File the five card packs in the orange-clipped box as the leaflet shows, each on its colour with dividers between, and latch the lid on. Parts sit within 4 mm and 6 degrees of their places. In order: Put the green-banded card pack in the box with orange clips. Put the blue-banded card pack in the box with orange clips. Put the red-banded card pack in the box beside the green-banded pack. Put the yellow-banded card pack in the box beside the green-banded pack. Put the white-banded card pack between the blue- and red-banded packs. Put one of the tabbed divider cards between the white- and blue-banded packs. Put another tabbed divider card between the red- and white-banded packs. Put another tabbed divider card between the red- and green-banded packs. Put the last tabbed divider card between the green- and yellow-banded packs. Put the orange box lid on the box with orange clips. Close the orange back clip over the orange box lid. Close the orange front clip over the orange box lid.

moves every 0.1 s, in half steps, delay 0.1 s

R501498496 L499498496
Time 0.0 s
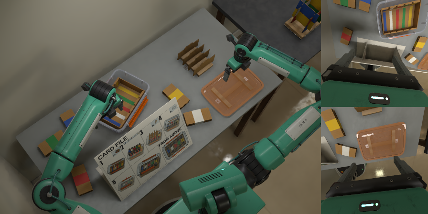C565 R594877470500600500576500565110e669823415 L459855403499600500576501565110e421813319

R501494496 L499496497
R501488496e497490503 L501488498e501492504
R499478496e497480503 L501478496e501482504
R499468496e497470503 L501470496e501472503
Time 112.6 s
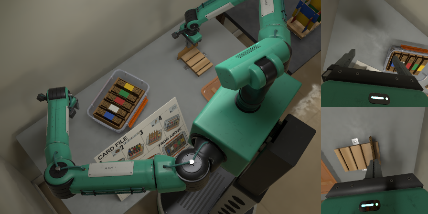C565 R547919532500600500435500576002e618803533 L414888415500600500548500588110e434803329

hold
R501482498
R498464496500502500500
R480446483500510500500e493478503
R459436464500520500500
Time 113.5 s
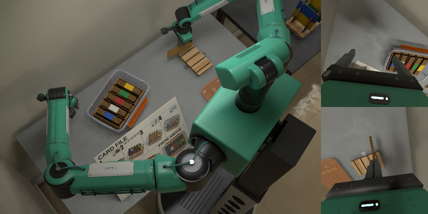C565 R533902520500600500454500589002e613798533 L414888415500600500548500588110e434803329

R421466434500536500500e414498498
R421470434500536500500e412498494
R421476431498536499500e412506489
R418478432497536501500e408506484
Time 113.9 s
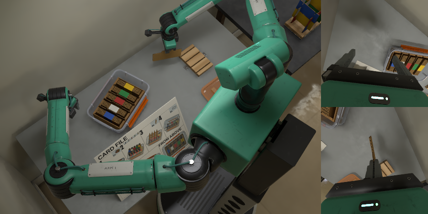C565 R516895507500600501479499598002e597798533 L414888415500600500548500588110e434803329

R421484431499536502500e409506480
R418484432500536500500
R421490431500536500500
R419494430500536500500
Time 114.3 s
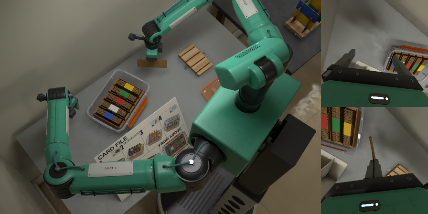C565 R499892492500600500506500600002e578798529 L414888415500600500548500588110e434803329

R420498433500536500500e406514457
R420506433499536502500
R421514434499536502500
R428518438500534500500
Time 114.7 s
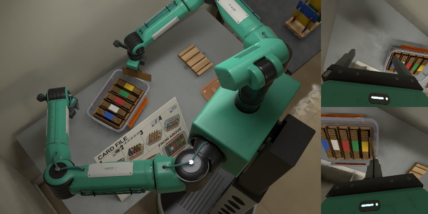C565 R479893477500600500535500594002e555804518 L414888415500600500548500588110e434803328

R446514454500526500500
R469510471501516503500
R487504487
hold
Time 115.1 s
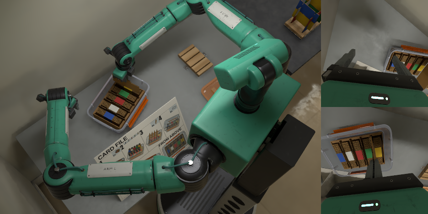C565 R470896469500600500547500588002e547807511 L413888415500600500548500588110e434803328

R502498501500500500500
hold
hold
hold
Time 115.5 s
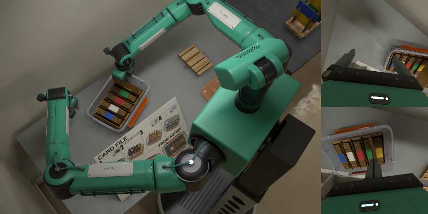C565 R470896469500600500548500588002e546807511 L414888415500600500548500588110e434803328

R504498500
R506498502
R508498503
hold
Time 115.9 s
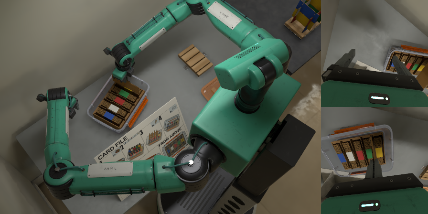C565 R470896470500600500547500588002e547807511 L414888415500600500548500588110e434803328

hold
hold
R501514498500502500500e489502491
R502530497e487512487
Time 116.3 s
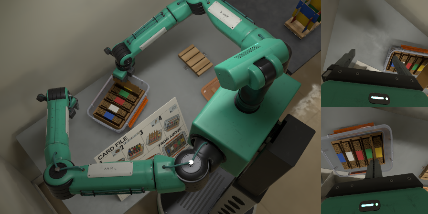C565 R470897470500600500548500588002e546807511 L414888415500600500548500588110e434803328

R503540495500502500500e488524485
R502542497e494532487
R503534499
R506526499
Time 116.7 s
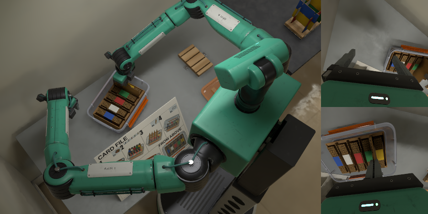C565 R470905469500600500549500587002e545811509 L413888415500600500548500588110e434803328

R503526499
R503534499
R503540499
R502540501
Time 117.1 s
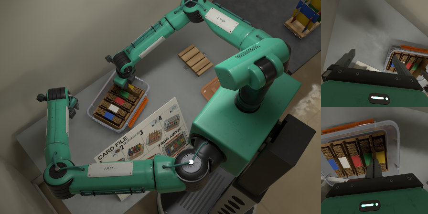C565 R470912469500600500549500587002e545815507 L414888415500600500548500588110e434803329

R503532499
R503520499502500501518
R504508500
R504502500
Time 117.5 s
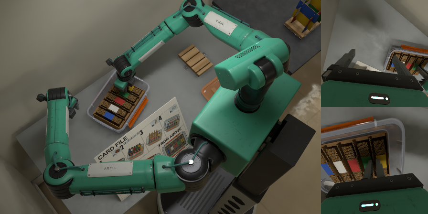C565 R470918469500600501548499587020e544820505 L414888415500600500548500588110e434803329

hold
hold
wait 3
R500498500
hold
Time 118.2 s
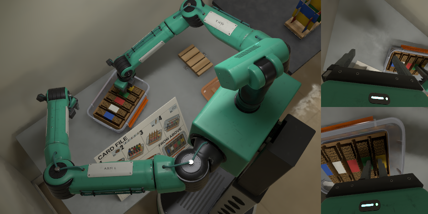C565 R470918469500600501549499587020e544820505 L414888415500600500548500588110e434803329

R501498498
hold
hold
R504482500
R506464502e499476509
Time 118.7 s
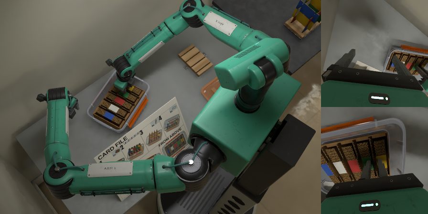C565 R470918469500600501549499587020e544820505 L414888415500600500548500588110e434803329

R519444507500496500500e509462523
R540436511500490500500e527458536
R568458519500482500500e547466546
R593490525500476500507
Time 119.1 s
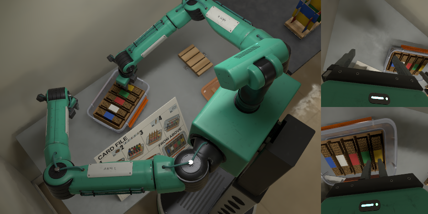C565 R476907470499600501544499590020e550811513 L413888415500600500548500588110e434803328

R605506529498472499500
R606508527498470499500
R606510527500472500500e574488540
R606510527500472500500e575488535
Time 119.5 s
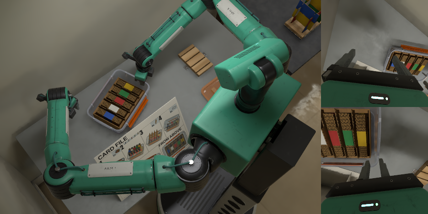C565 R494908476500600501527500596027e562809521 L414888415500600500548500588110e434803328

R603508527500472500500e577490532
R603508527500472500500e579490529
R603508527500472500500e577484525
R603508527501472498500
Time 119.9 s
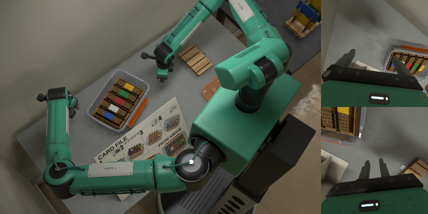C565 R516910481499600500507500600027e580807528 L414888415500600500548500588110e434803329

R602510526500472500500
R603508527500472500500e606506512
R605508529500472500500e614510506
R605510529500472500500e620514498
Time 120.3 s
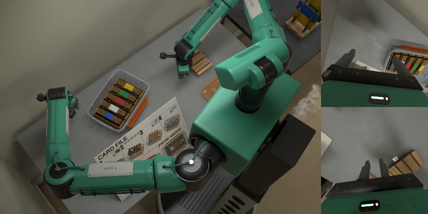C565 R538912487499600500486500599027e600805532 L414888415500600500548500588110e434803329

R603510527500472500500e616504493
R602508526501474498500e613500486
R600508525503474499500e606492482
R602510526502472501500e603486475
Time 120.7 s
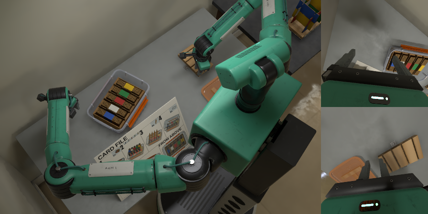C565 R563915494500600500464500593027e631805530 L414888415500600500548500588110e434803329

R603510527500472500500e602482470
R603508527500472500500e598478465
R600508525500472500500
R592508523500474500500
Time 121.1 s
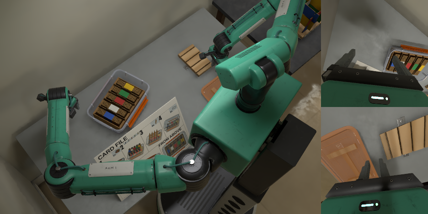C565 R582917499500600500448500585027e648802525 L414888415500600500548500588110e434803329

R569504518501482498500
R545502512501488498500
R522500507
hold
